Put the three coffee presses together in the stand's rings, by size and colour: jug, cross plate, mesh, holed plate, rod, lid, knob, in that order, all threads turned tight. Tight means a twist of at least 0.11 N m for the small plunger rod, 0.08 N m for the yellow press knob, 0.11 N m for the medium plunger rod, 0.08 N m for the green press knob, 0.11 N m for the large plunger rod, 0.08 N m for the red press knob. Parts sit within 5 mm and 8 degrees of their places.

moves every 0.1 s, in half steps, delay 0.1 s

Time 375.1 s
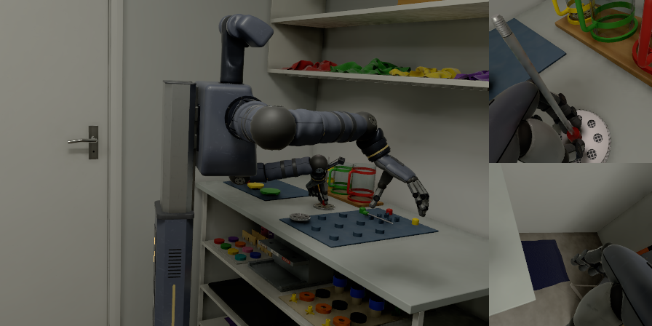C511 R600583558500600500596500471096t515488623i521606624m504606625r487607622l472604602e517532510 L591635769534594508522500402011t515466623i523440624m506440624r490459565l478461559e500605745

L500502500t501490496i499505498m500505498r500500497
L498506500500506500500t501488496i499506498m500506498r500500497l501499497
L499506502500540500500
L499506506498574500500t501485495i499508498m500509497r500500497l500500498
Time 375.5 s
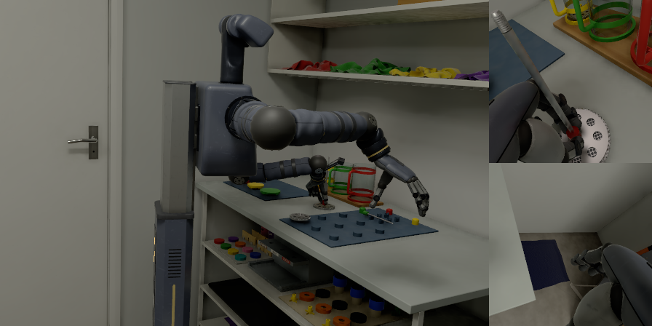C511 R600583558500600500596500471096t515488623i521606624m504606625r487607622l472604602e517532510 L591636769534594506517500401009t516464623i523441624m506440624r490459561l479460556e500605746

L497506507498590500500t501482493i499509497m499510496l500500498e420452579
L499504506500594500500t501480492i498510497m499511496r500499497l500500498
L501506506500594500500t501478491i498510496m499511495l500499498
L503506503498592500500t501477491i498510496m500512495r499499498l500499498
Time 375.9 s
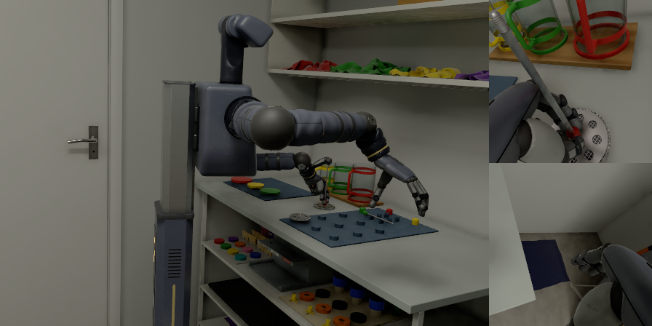C511 R600582558500600500596500471096t515488623i521606624m504606625r487607622l472604602e517532510 L591636770530594484452500412008t516464623i523443624m506441624r491459558l479460553e485596760

L502506501498584500500r499499498
L503506503500574500500
L503506503500568500500e520446532
L503506503500566500500
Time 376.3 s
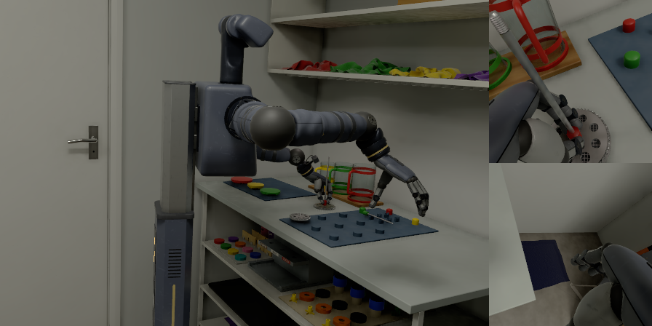C511 R600582558500600500596500471096t515488623i521606624m504606625r487607622l472604602e517532510 L591636770515594470411500455007t516464623i523443624m506441624r490458556l478459551e481581772

L503506505500564500500
L505506503498568500500
L507506503498576500500
L506506499500574500500
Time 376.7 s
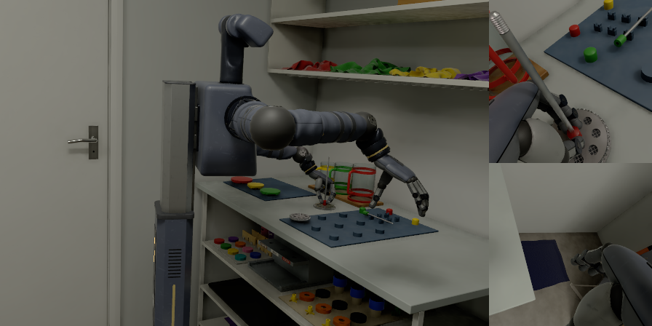C511 R600583558500600500596500471096t515488623i521606624m504606625r487607622l472604602e517532510 L591636770499594466400500503008t517464623i524443624m506441624r490458556l478459551e489578774

L503504497500544500500
hold
hold
Lt500479492i498509497m499511496r500499499l500499499
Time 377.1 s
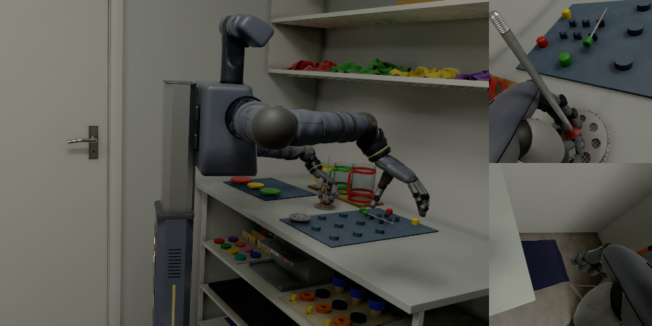C511 R600583558500600500596500471096t515488623i521606624m504606625r487607622l472604602e517532510 L591636770490594468404500529007t517464623i524443624m506441624r490458556l478459551e500580771

L498502500498502500500t500491497i499504499m500505498r500499500l500499500
L500500500t500501500i500499500m500500499r500501500l500500501
L500500500500494500500t500502500i500499500m500499500r500501500l500501501
L498502500500464502500t500503500i500497500m500497500
